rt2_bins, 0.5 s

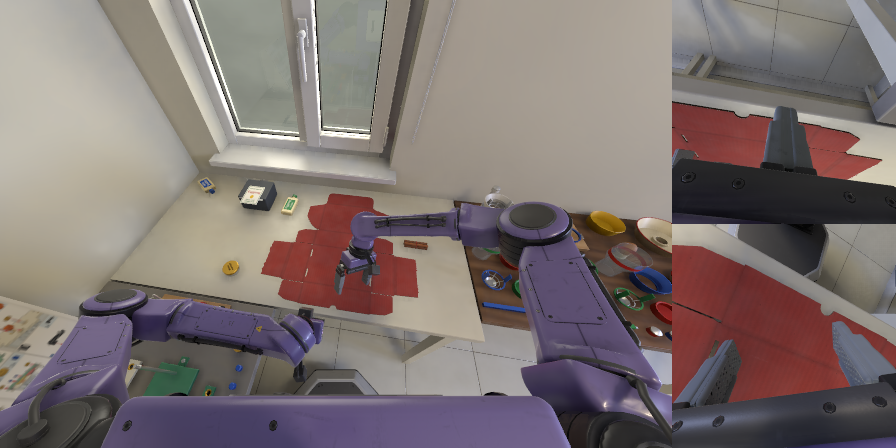R 415 -52 57, -38 14 -92, -41 86 30, 94. L 305 73 52, 40 -7 -91, 16 99 0, 0. Base. Head 0 52. Camera 126 0 725, 62 0 -78, 0 -100 0

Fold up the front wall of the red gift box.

0 178 147 147 152 105 59 0 128 128 128 128 128 128 255 128 128 128 128 128
